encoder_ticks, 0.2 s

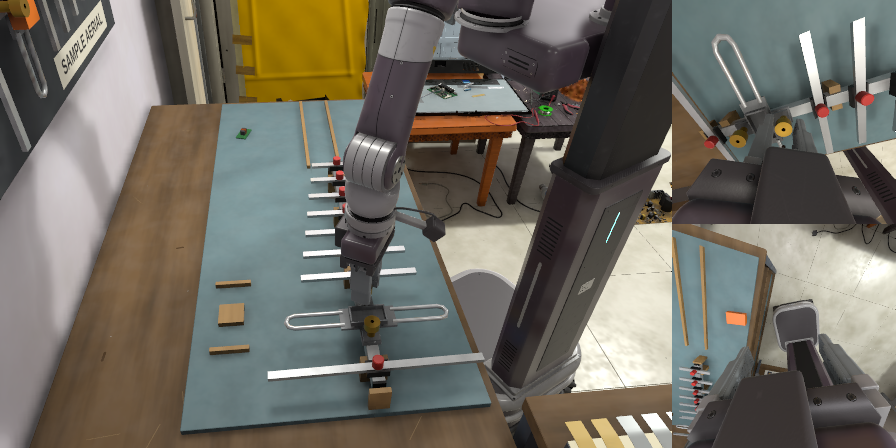R joints -42 36 2 113 0 29 42, 343 67 260, 0 0 -100, 0 -100 0, 94. L joints 118 60 25 64 0 31 -83, -163 602 91, 0 -1 -100, 57 -82 1, 29. Torso joints 829. Base. Camera -612 948 667, 65 -42 -63, -53 -85 2
1572,2459,2072,3332,2049,2378,2524,94,3395,2734,2332,2771,2046,2405,1100,29,829,0,0,2048

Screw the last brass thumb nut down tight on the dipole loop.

1572,2459,2072,3332,2049,2378,2524,94,3393,2736,2332,2767,2040,2411,1459,29,829,0,0,2048
